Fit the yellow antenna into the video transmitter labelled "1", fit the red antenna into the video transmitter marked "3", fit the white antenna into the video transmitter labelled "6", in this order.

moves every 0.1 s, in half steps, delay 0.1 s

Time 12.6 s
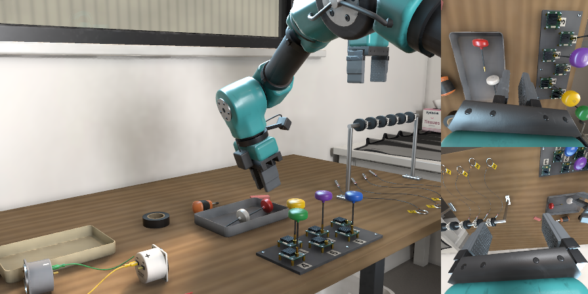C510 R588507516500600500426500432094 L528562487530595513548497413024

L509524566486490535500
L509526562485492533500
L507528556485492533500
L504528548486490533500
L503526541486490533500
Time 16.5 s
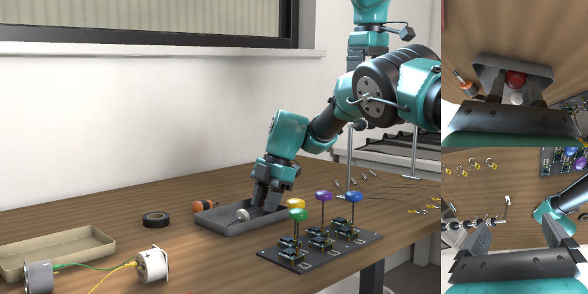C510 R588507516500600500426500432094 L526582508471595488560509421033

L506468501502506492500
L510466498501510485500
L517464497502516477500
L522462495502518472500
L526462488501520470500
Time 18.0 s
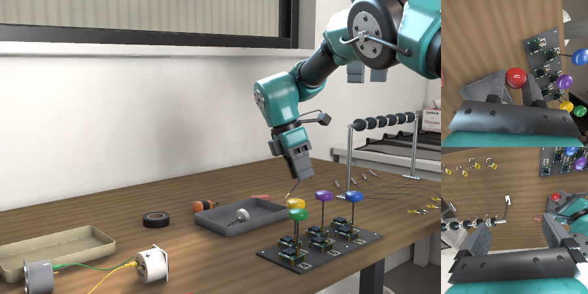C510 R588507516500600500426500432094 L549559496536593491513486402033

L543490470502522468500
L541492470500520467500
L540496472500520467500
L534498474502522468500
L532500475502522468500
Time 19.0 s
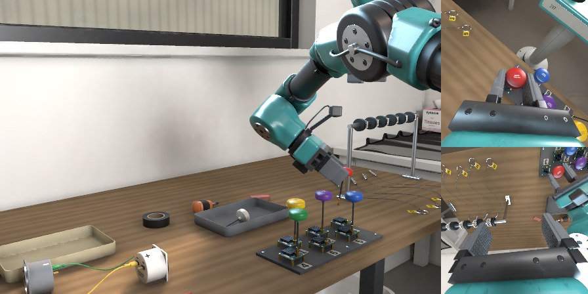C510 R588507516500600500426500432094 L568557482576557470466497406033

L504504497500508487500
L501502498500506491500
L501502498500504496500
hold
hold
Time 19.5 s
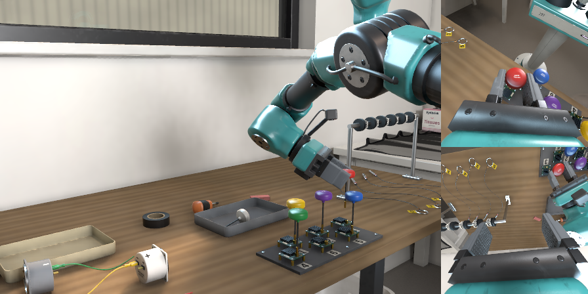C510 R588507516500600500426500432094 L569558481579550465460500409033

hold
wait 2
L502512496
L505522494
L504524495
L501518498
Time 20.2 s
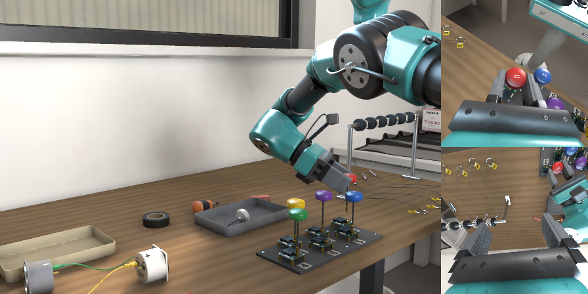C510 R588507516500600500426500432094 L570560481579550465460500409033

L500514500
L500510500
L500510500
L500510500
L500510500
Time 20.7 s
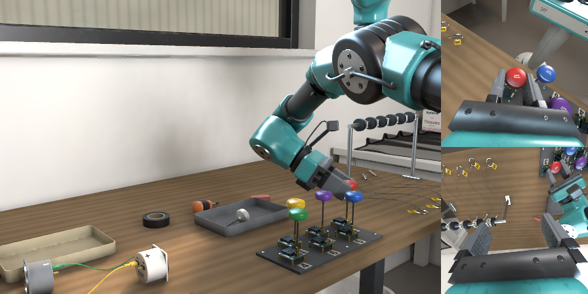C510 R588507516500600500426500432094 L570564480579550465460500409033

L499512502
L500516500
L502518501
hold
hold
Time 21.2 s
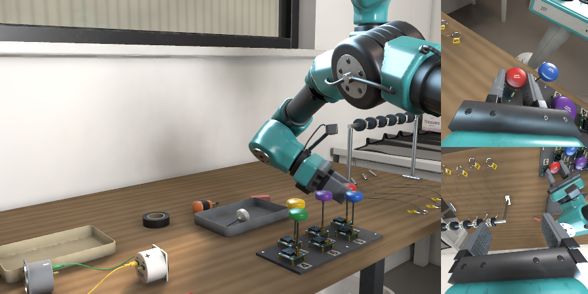C510 R588507516500600500426500432094 L569565481579549465460500409033

hold
L500506500
L500502500
L499500502
L499498502
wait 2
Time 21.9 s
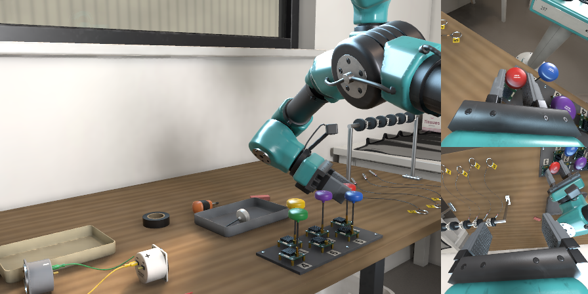C510 R588507516500600500426500432094 L569565481579550465460500409033

L500498500500500500510
hold
hold
hold
hold
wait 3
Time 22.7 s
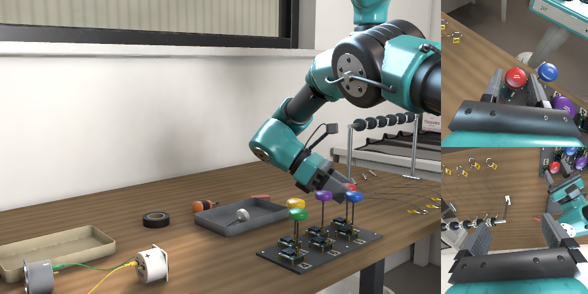C510 R588507516500600500426500432094 L569565481579550465460500409043

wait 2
L500494500
L500480500
L500468500502498501500
L499464502500496504500
L496470503498494510500
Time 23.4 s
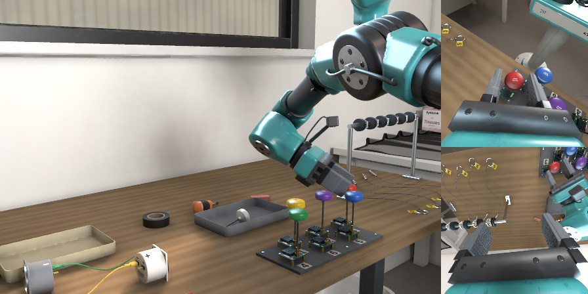C510 R588507516500600500426500432094 L569560481579551466461500408043

L490484502498488519500
L481498502497482525500
L473502505495480529500
L466508506494480531500
L460510505494480531500
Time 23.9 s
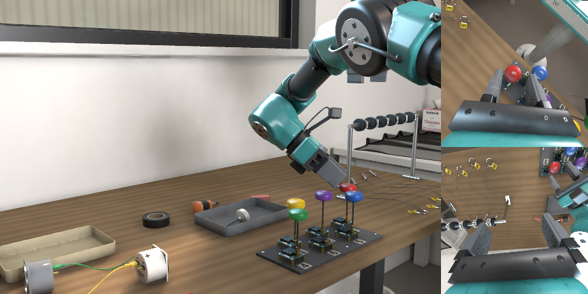C510 R588507516500600500426500432094 L564558482570567475477489403043

L453510506496480531500
L448512507496480531500
L444514507496480531500
L442516506496480531500
L439516507496480531500
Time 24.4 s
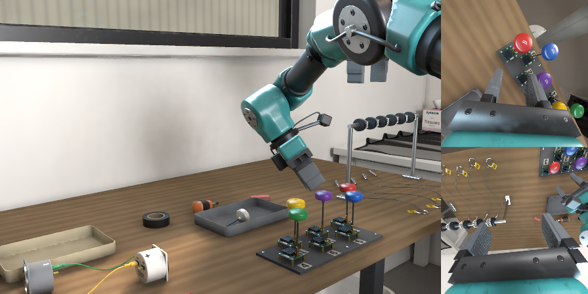C510 R588507516500600500426500432094 L549562484551584484500481402043

L438518506494478531500
L438518506494478531484
L438518506496480531500
L437518508496480531500
L438520506494480531500
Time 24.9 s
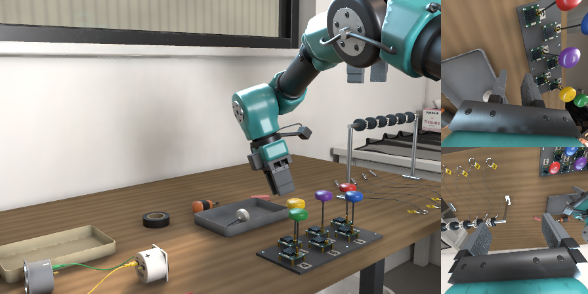C510 R588507516500600500426500432094 L534566485531594488523480405027

L440520505494480531500
L442518506496480531500
L445518505496480531500
L450518503496480531500
L454516503496480531500
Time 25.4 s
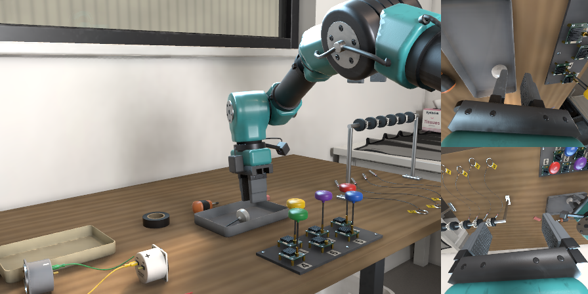C510 R588507516500600500426500432094 L517571487503599487548487413027

L462514502494480531500
L469514501495482529500
L478512499495486524500
L487508498496488518500
L492506498498490514500
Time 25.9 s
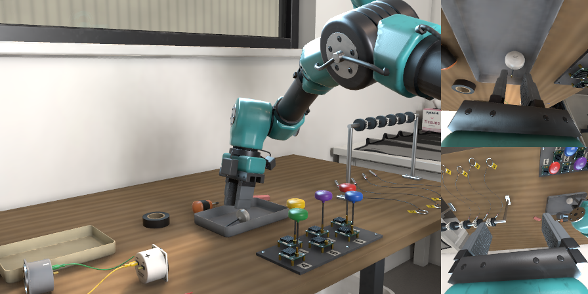C510 R588507516500600500426500432094 L509574487483597482561496421027

L494504499499494511500
L498502499499496506500
L500502500498498504500
hold
hold
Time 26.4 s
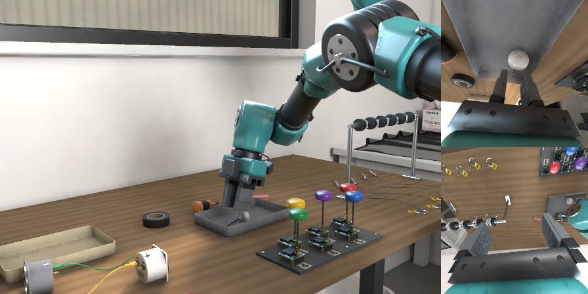C510 R588507516500600500426500432094 L508575487477595480565500424027

hold
L495508496500500500487
L491516491500498500500
L489524490
L491526491
L493524492
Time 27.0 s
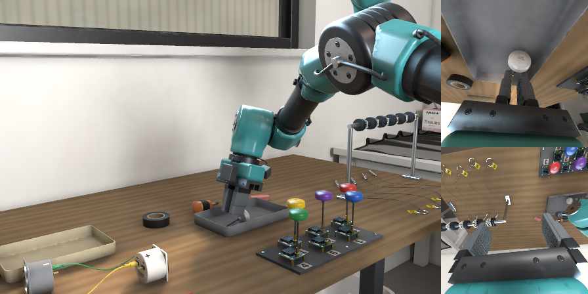C510 R588507516500600500426500432094 L507578485477595480566500425014

L494520495
L496514498
L498508499
L498504499
hold
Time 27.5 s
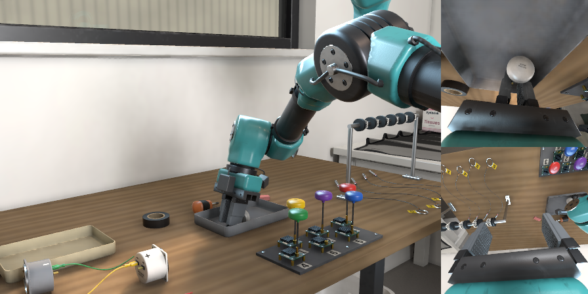C510 R588507516500600500426500432094 L505583484477595480566500425014

L500500500
L500500500499500502486
hold
hold
hold
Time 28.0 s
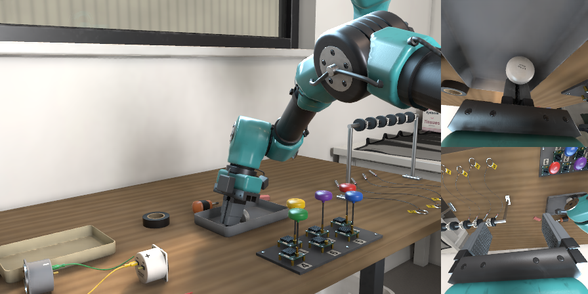C510 R588507516500600500426500432094 L505583484476595479566500425002

hold
hold
L502488501503498499500
L504478502504498497500
L505476503511498496500
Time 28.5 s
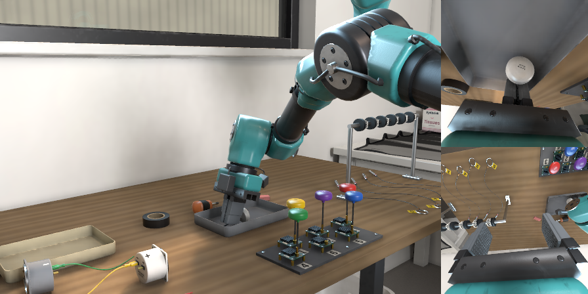C510 R588507516500600500426500432094 L506581484477595481567501425002

L507478503518496495500
L510474502524494491500
L513470500527492489500
L519468493531490486500
L523464489534488485500
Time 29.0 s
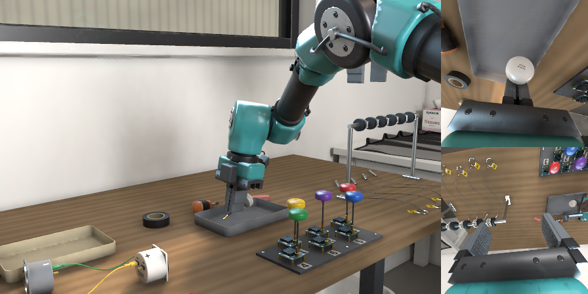C510 R588507516500600500426500432094 L508575485485599499571510430002

L527460486533488487500
L530460483531488486500
L534460480532486484500
L535462477532484484500
L537462473531484486500
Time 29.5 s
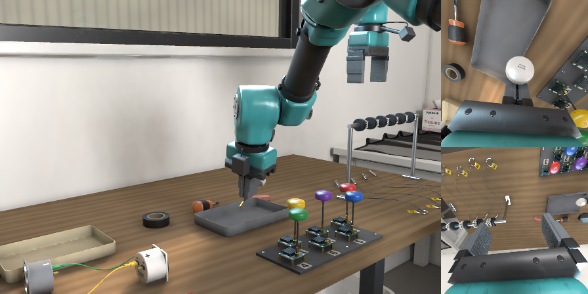C510 R588507516500600500426500432094 L516564480496596528581519444002

L540464472529484485500
L541464470529482485500
L543466470529480485500
L544470468529480485500
L545474466529480485500
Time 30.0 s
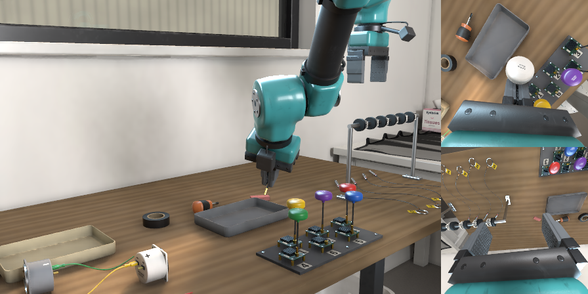C510 R588507516500600500426500432094 L529553471501583556592520468002

L545480466527480486500
L548484468525478485500
L549490466525478485500
L546498464524476487500
L544510463524474487500
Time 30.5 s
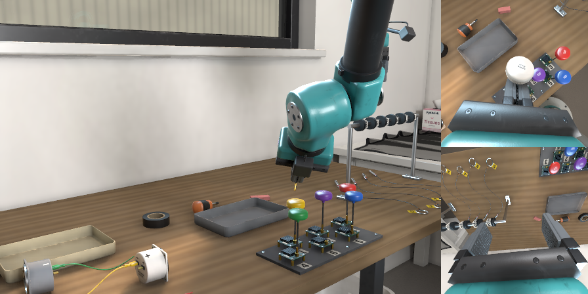C510 R588507516500600500426500432094 L540550463499569573599513489002

L541522464521472488500
L537536469519472489500
L531548472518472491500
L521554479514474493500
L513552486511476496500
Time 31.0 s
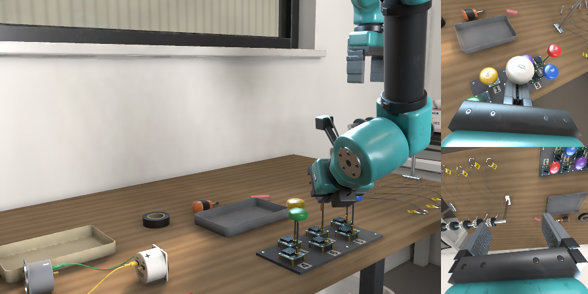C510 R588507516500600500426500432094 L550560453483554582598502519002

L508546493507480499500
L504536495506486501500
L501522498504492500500
L500510500503496499500
L499504502500498500500
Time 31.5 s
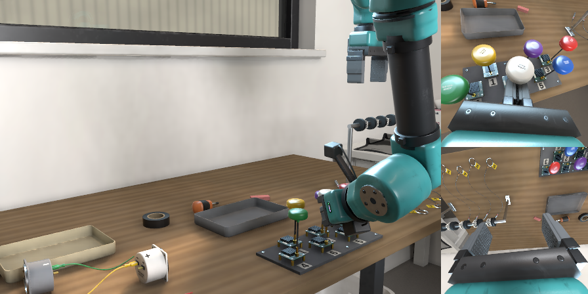C510 R588507516500600500426500432094 L551568452473550582595500531002

hold
hold
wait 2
L502504501498500499500
L502510501496500498500
L502512501
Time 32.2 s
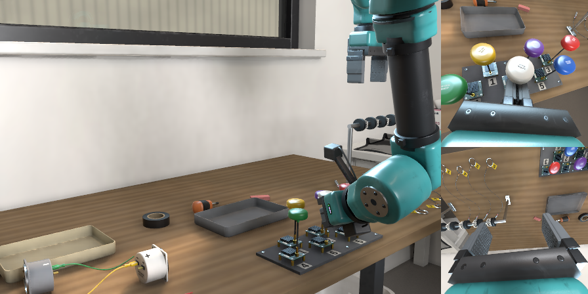C510 R588507516500600500426500432094 L551569453473551582595500531002

L501510498
L501510498
L500510500
L500512500
L500514500
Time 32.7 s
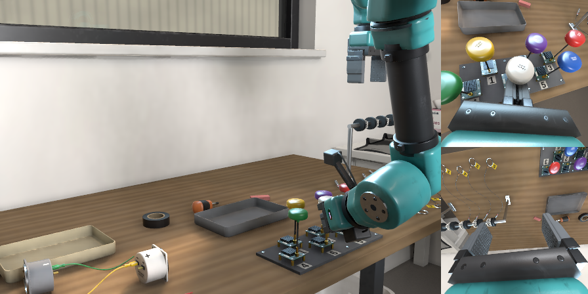C510 R588507516500600500426500432094 L551572452473551582595500531002

L500516500
L500518500
L500518500
hold
hold
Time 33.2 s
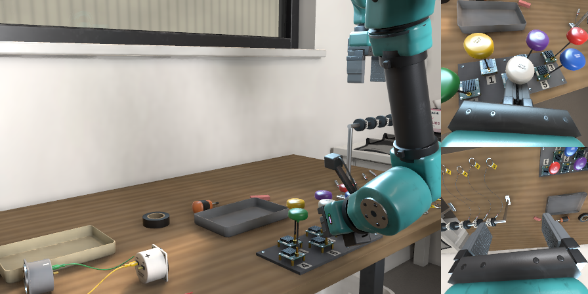C510 R588507516500600500426500432094 L551573452473550582595500531002

L500508500
L500504500
L501500498
hold
L501498498
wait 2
L499498497500500500512
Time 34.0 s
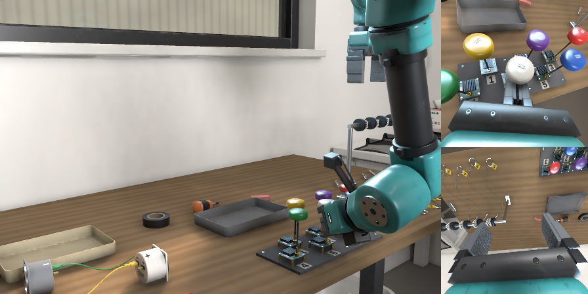C510 R588507516500600500426500432094 L551573453473552581595500531002

hold
hold
hold
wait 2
L503500495
L507500486
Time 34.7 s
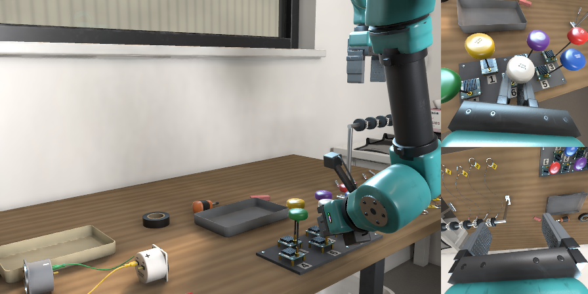C510 R588507516500600500426500432094 L551572452473552581595500531014

L510498474
L512496461
L513484459
L513464464
L509448476500500500540
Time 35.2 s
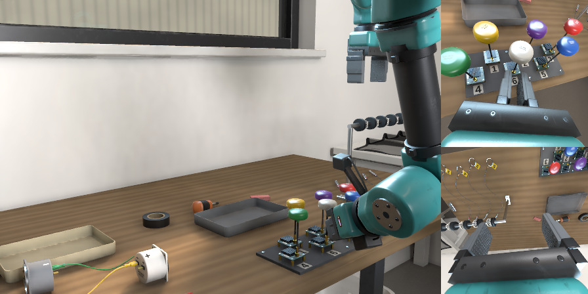C510 R588507516500600500426500432094 L554570443473552581595500531014

L504442486500500500540
L503444495500500500540
L501452498500500500540
L500462500500500500536
L500470500
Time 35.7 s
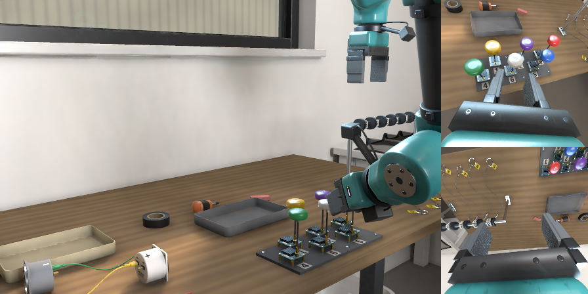C510 R588507516500600500426500432094 L555557441473551581595500531043

L500480500
hold
hold
hold
hold
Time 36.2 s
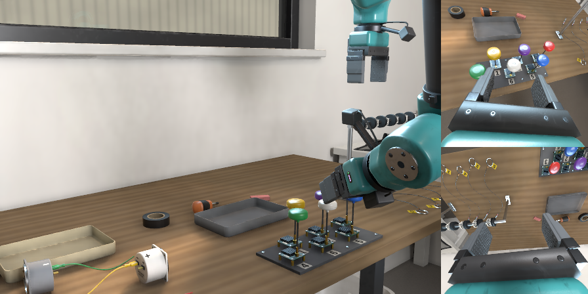C510 R588507516500600500426500432094 L555552441473551581595500531070

hold
hold
hold
hold
hold
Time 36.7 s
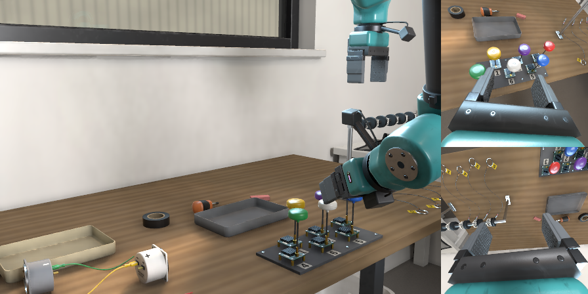C510 R588507516500600500426500432094 L555552441473551582595500531070

hold
hold
hold
hold
hold
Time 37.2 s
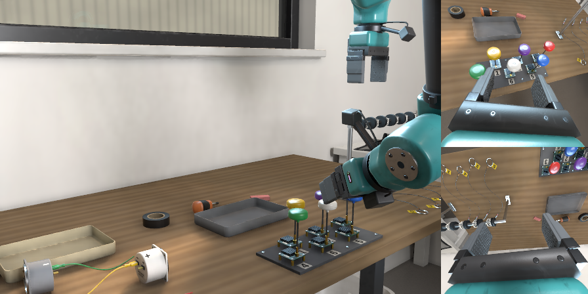C510 R588507516500600500426500432094 L555552441473551582595500531070

done
